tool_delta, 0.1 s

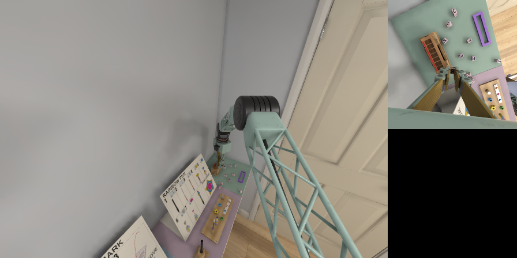R 212 748 819, 0 100 -1, 45 -1 -89, 13. Base. Camera 863, 0 45 89, 100 0 0

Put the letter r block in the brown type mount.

R502492500501501463488 B500500500
